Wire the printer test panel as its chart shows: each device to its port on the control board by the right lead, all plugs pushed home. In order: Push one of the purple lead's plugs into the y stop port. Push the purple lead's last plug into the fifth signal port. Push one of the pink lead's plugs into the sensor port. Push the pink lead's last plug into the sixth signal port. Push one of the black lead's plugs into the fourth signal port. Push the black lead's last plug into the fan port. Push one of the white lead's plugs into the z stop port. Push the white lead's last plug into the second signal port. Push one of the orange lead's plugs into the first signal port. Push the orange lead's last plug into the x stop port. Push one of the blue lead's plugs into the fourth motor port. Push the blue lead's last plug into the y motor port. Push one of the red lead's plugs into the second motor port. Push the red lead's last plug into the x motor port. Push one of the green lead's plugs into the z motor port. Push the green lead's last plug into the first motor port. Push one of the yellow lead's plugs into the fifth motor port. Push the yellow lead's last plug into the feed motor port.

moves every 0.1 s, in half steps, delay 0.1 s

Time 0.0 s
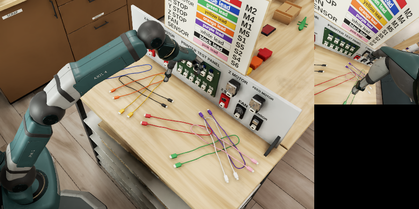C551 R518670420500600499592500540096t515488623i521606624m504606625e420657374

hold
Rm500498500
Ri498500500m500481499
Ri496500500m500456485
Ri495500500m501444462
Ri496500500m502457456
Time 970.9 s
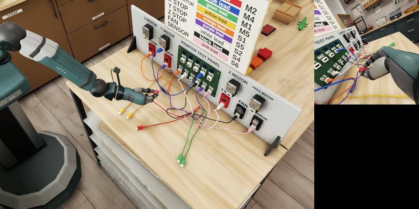C551 R493730449573539556561500421003t515535624i516560626m507545563e374651444

hold
B500500500
hold
hold
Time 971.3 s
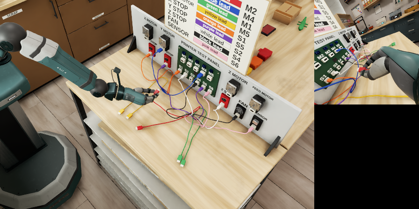C551 R493730449573539556561500421003t515535624i516560626m507545563e374651444

hold
hold
hold
hold
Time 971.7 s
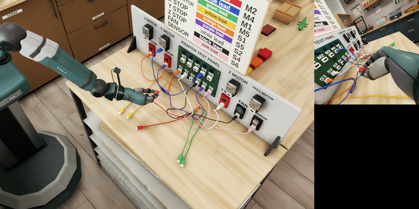C551 R493730449573539556561500421003t515535624i516560626m507545563e374651444

hold
hold
hold
hold
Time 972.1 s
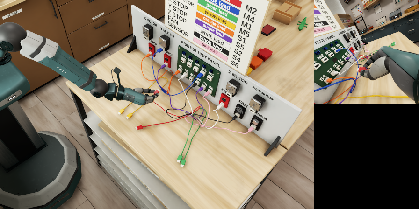C551 R493730449573539556561500421003t515535624i516560626m507545563e374651444

hold
hold
hold
hold
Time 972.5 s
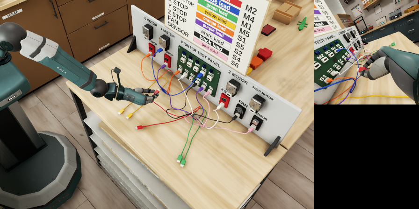C551 R493730449573539556561500421003t515535624i516560626m507545563e374651444

hold
hold
hold
hold
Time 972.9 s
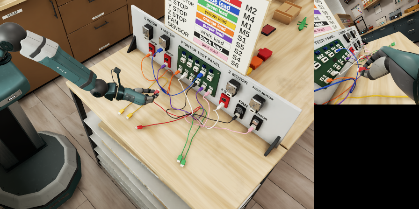C551 R493730449573539556561500421003t515535624i516560626m507545563e374651444

hold
hold
R509488504
R523476509500498500500t502522491i504476489
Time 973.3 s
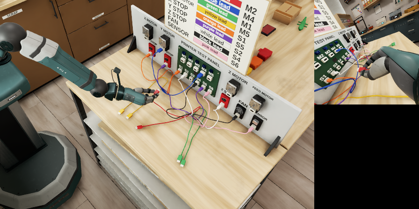C551 R494730449573539556561500421003t515535624i516560626m507545563e374651444

R536460515t502523491
R545452519500496500500i504475489
R545452521i501476489
R541460520500496500500
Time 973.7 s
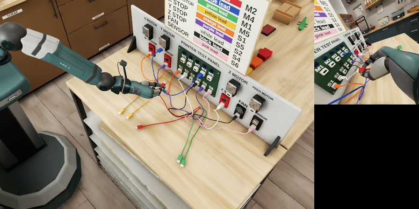C551 R502721453572539557562500422003t512535624i517559626m507545563e374651445

R539468518t507523491i504477490
R537474519500498500500
R532480518500498500500
R526482515500498500500
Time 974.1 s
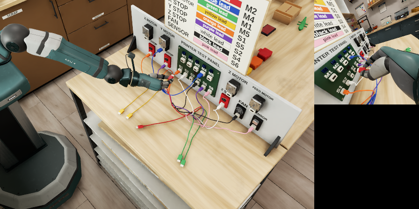C551 R510715458571539559564500423003t514534624i516559626m507545563e376654447

R514490507
hold
hold
hold
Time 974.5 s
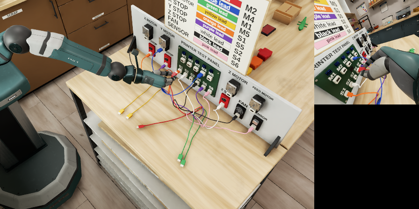C551 R512713459570539560565500424003t515534624i516559625m507545563e377656448

hold
hold
hold
hold
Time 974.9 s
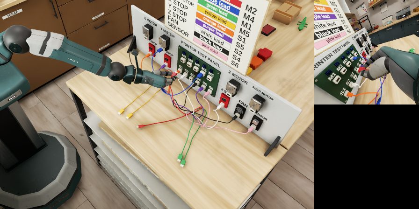C551 R512713459570539559565500424003t515534624i516559625m507545563e377656448

hold
hold
hold
hold
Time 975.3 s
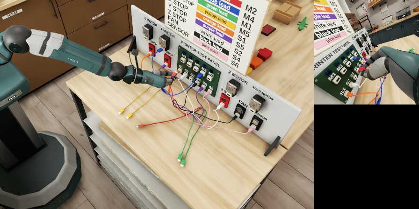C551 R512713459570539559565500424003t515534624i516559625m507545563e377656448

hold
hold
hold
hold
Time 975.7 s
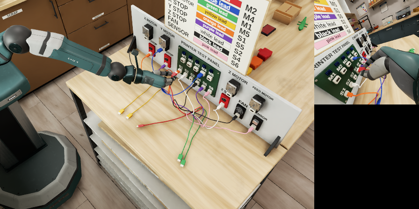C551 R512713459570539559565500424003t515534624i516559625m507545563e377656448

hold
hold
hold
hold
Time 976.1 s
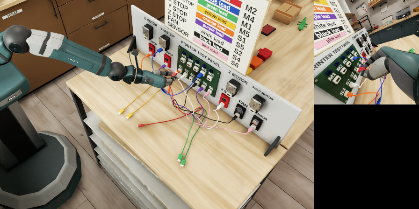C551 R512713459570539559565500424003t515534624i516559625m507545563e377656448

hold
hold
hold
hold
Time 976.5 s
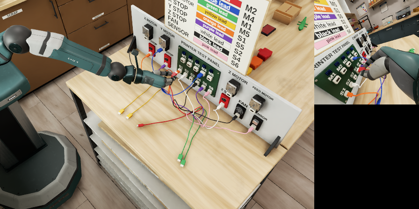C551 R512713459570539559565500424003t515534624i516559625m507545563e377656448

hold
hold
hold
hold
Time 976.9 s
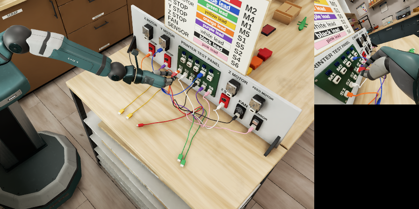C551 R512713459570539559565500424003t515534624i516559625m507545563e377656448

hold
hold
hold
hold
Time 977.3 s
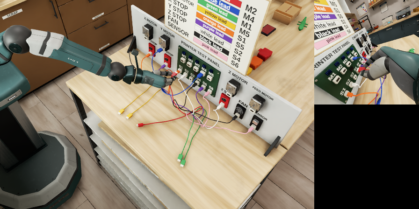C551 R512713459570539559565500424003t515534624i516559625m507545563e377656448

hold
hold
hold
R512500510503500503500
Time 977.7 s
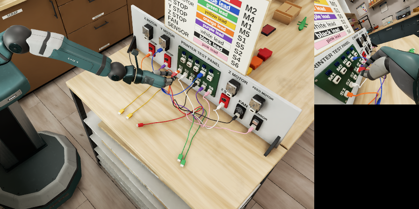C551 R512713459570539559565500424003t515534624i516559625m507545563e377656448

R527502521506498507500
R537504531506498511500
R542502534506498511500
R537500529506498509500
